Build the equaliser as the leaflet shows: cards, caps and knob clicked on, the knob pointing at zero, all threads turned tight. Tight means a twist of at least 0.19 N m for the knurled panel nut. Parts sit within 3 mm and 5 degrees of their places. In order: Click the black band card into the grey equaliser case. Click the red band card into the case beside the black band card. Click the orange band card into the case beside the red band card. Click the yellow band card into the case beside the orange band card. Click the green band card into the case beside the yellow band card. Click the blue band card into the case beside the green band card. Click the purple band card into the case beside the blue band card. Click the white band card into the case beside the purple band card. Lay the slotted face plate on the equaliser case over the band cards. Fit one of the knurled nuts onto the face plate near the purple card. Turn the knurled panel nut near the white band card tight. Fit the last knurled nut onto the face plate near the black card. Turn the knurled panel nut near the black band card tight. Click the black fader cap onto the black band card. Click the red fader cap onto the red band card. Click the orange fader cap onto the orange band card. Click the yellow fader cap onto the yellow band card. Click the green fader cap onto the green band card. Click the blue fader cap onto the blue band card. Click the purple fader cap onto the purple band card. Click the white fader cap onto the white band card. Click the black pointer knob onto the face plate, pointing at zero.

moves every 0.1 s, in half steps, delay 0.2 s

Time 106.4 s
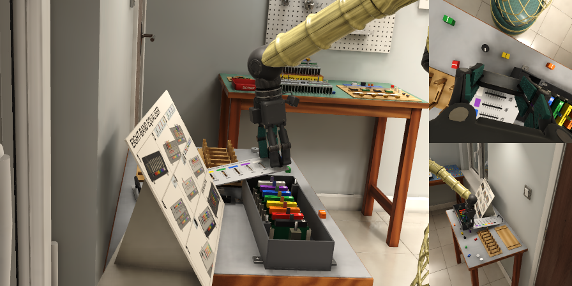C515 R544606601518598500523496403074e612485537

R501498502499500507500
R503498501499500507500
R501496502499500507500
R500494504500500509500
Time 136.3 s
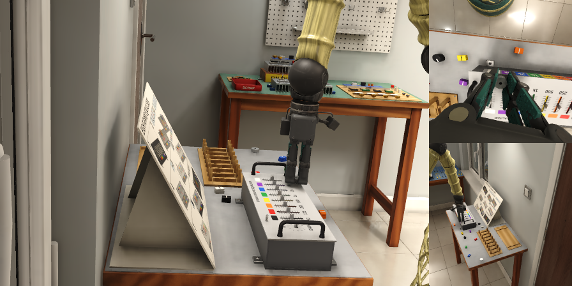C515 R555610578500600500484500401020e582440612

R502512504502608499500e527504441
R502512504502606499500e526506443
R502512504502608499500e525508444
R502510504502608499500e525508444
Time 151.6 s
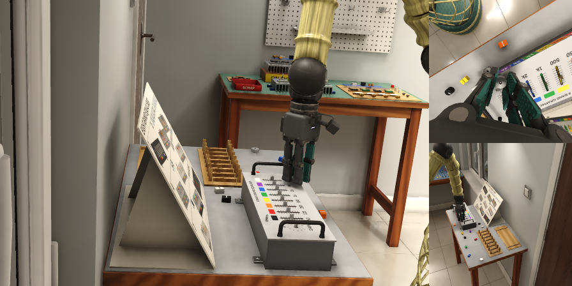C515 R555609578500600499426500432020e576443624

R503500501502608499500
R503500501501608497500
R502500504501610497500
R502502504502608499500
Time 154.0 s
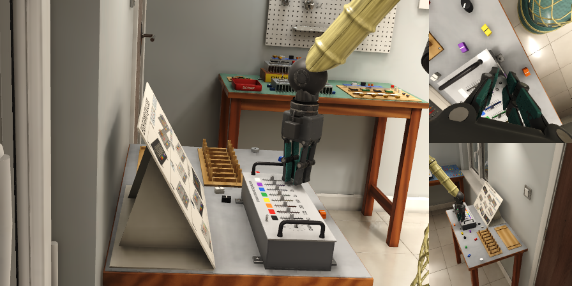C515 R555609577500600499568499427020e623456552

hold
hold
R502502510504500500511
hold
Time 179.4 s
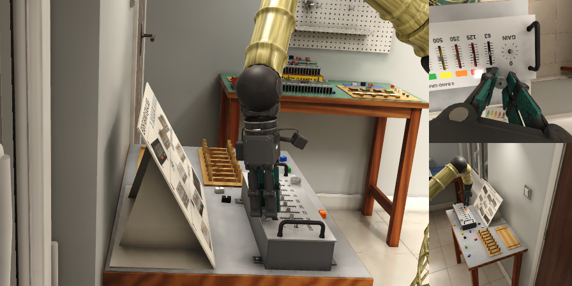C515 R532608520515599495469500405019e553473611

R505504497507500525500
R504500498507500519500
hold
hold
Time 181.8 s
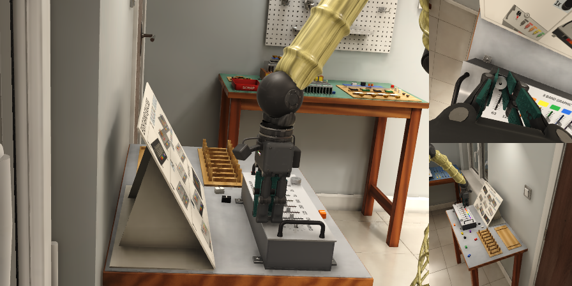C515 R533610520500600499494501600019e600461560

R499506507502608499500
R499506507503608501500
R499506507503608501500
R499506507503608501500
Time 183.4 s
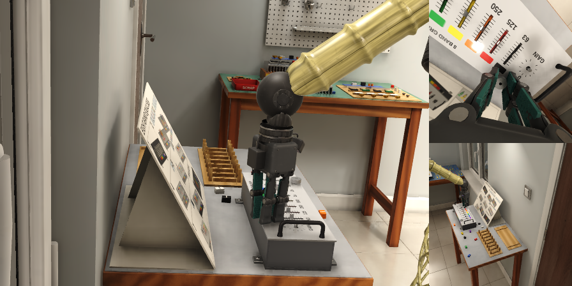C515 R533610519500600499546499411019e630482532

hold
hold
hold
R502498499502494499500e494492505
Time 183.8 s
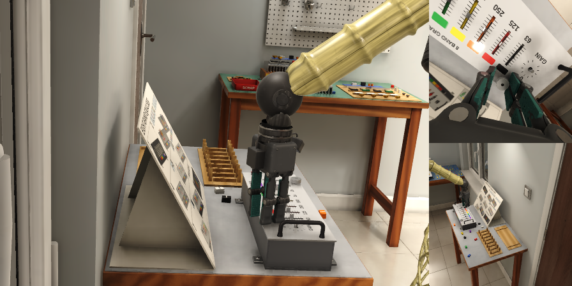C515 R533610520500600499546500411032e630483532

R502498499502456499500e465462530
R500498500500414500500
R500498500500396500500
R502500499500392500500
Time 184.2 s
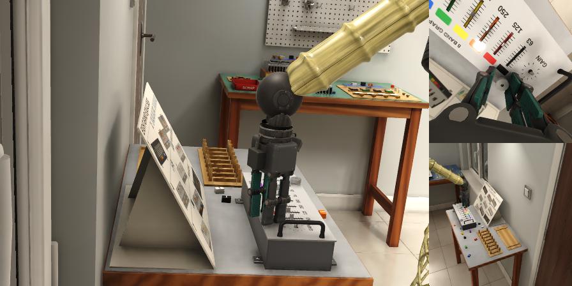C515 R533610520500600500558500418031e627479535

R501498497499392498500
R499498503499394498500
R498498501500394500500
R502500499500396500500
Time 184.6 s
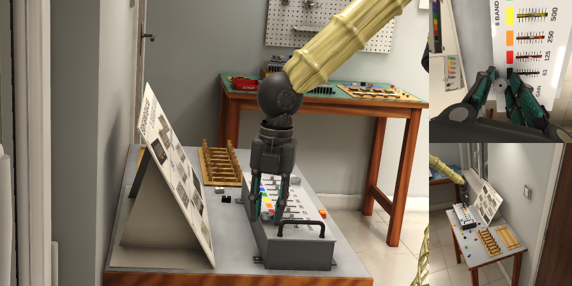C515 R533610520500600500599500485031e616470544

R502498499500394500500
R500498500500394500500
R500498500500394500500
R502500499500394500500
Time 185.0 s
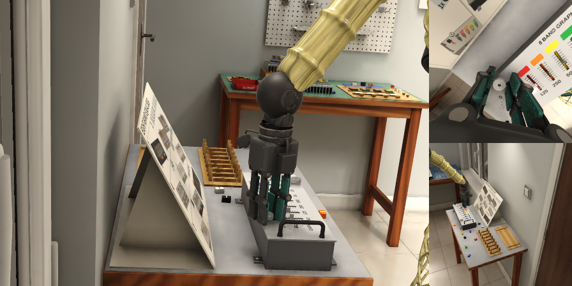C515 R533610520500600500578500562031e605463555

R501498497500394500500
R502498499500394500500
R500500500500394500500
R500500500500394500500
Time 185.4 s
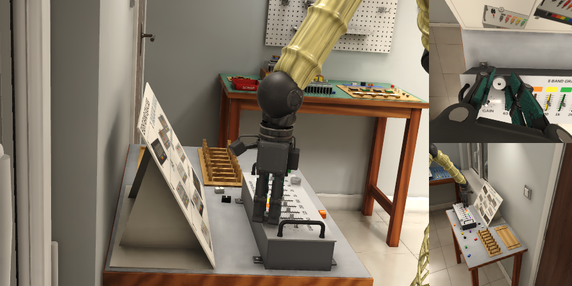C515 R533610520500600500509500600031e594460566

R502498499500396500500
R502498499500396500500
R502500499500394500500
R502500499500394500500
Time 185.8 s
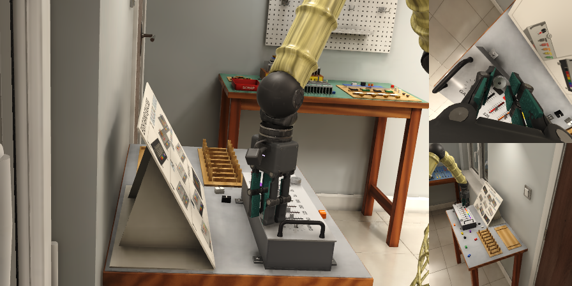C515 R533610520500600500433499575031e582459578

R500500500500394500500
R500498500500394500500
R502498499498396501500
R502500499498394501500
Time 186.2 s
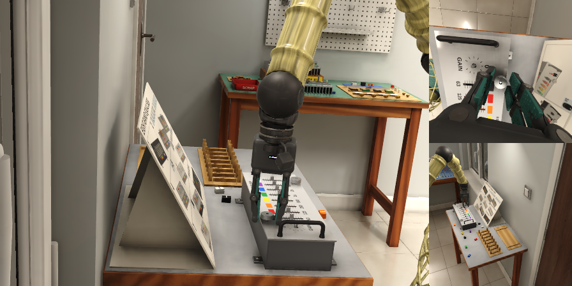C515 R533610520500600500400500502031e571462590

R502500499500394500500
R500500500500398500500
R500500500500418500500e472522531
R502498499500442500500
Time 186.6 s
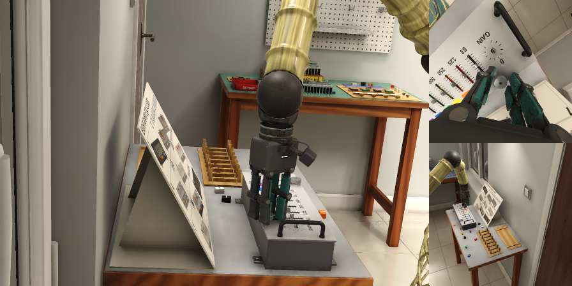C515 R533610520500600500429500429031e560468602

R504498498498468501500
hold
hold
R500498500500500500469
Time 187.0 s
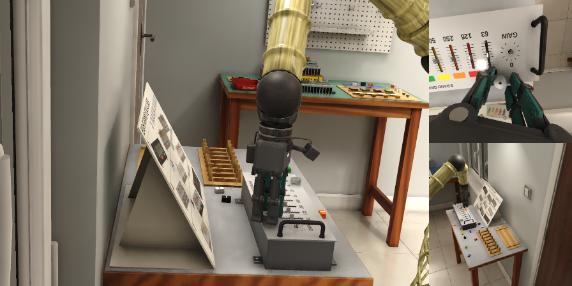C515 R533610520500600500469500405031e556472607

hold
hold
hold
R500500500500508500500
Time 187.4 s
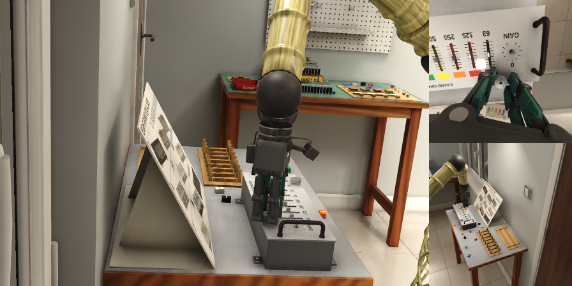C515 R533610520500600499470500405022e555472607

R500500500502546499500
R500500500502586499500
R502500499502604499500
R500500500502608499500
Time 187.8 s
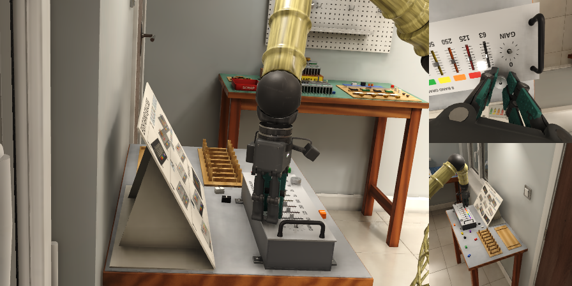C515 R533610520501600500456500410021e557470605

R501500502502608499500
R501500502502606499500
R501500502502606499500
R501500502502606499500
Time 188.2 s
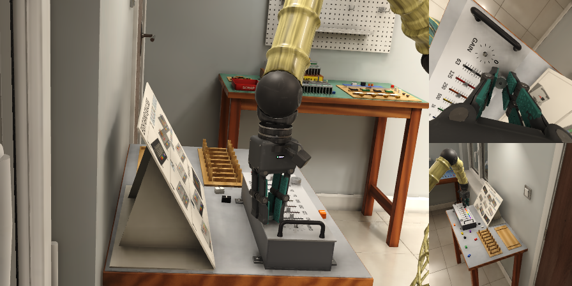C515 R533610520501600499405500469020e567464594

R501500502502606499500e551488445
R501500502502606499500
R499500503502606499500
R499500503502606499500
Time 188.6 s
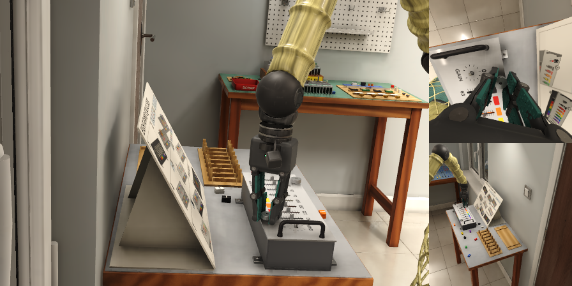C515 R533610520500600499412501548020e579460582

R499502503502606499500
R500502504502608499500
R500502504502608499500
R500502504502606499500
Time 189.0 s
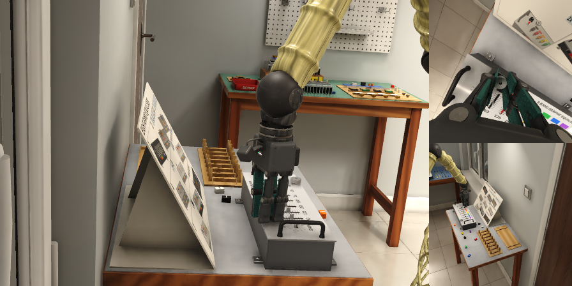C515 R533610520500600499474501597020e590459570

R500502504503606501500
R498502505504606500500
R498502505504606498500
R499502507502606499500
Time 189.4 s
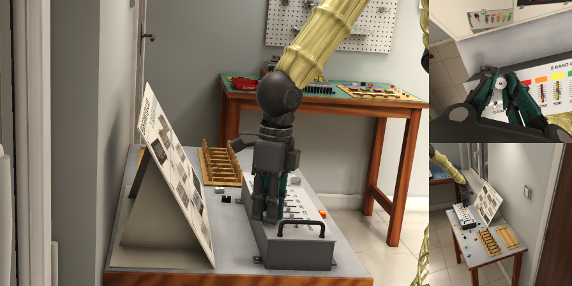C515 R533610520500600499553501585020e602461559

R499502507503606501500
R499502507503606501500
R499502507503606501500
R499502507504606498500
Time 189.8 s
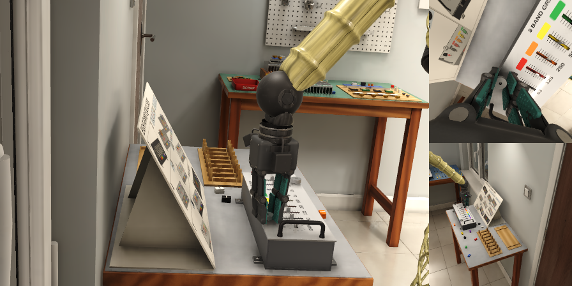C515 R533610519500600499598500520020e614467547

R497502508504606498500
R497502508503602501500
R497502508503584501500
R497502508503562501500
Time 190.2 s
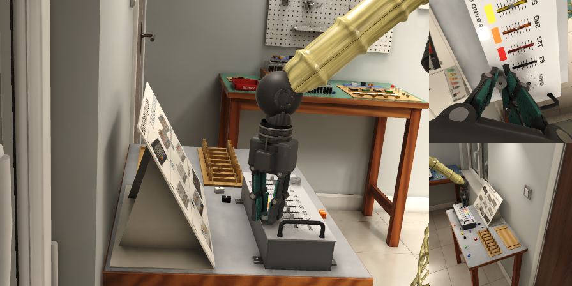C515 R533610519501600499582499442020e623476538

R497502508503532501500
R498502510503510501500
hold
hold
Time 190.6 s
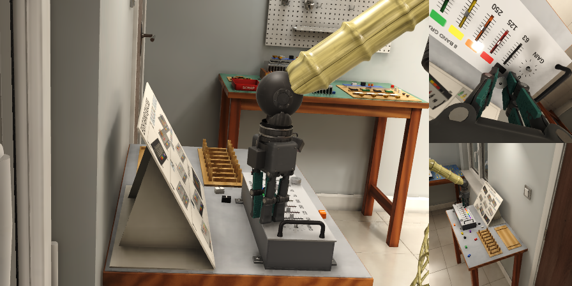C515 R533610519500600499546499411020e628480534

R497502508503498501511
hold
hold
hold
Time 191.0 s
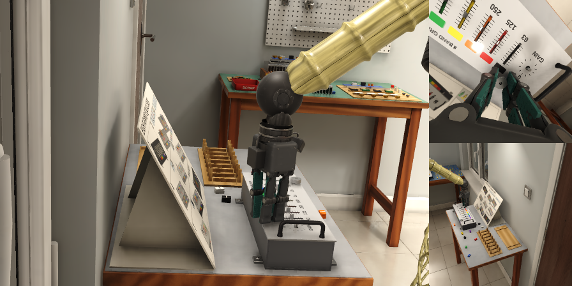C515 R533610519500600499545499411024e628481534

R503500501502474499500
R503500501502432499500
R502500499500404500500
R502498499500394500500
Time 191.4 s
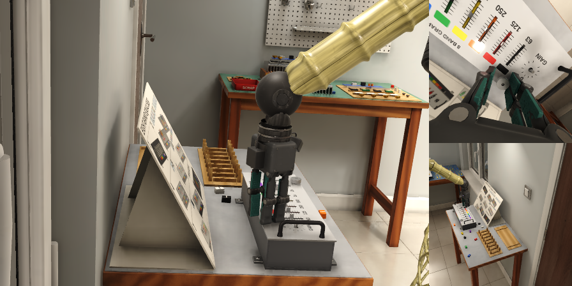C515 R533610520500600500552500415031e627480534

R502498499500394500500
R500498500500394500500e457464540
R500500500500394500500
R500500500499394498500
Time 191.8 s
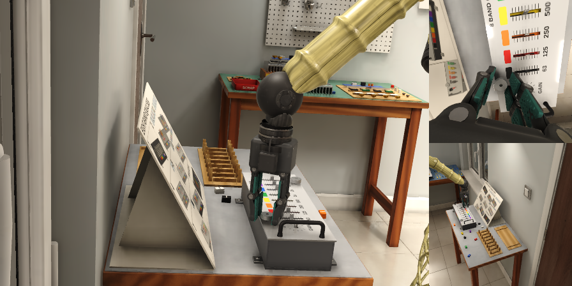C515 R533610520500600500597500476031e619472542

R500498500499394498500
R500498500500394500500
R502498499500394500500
R501498497500394500500
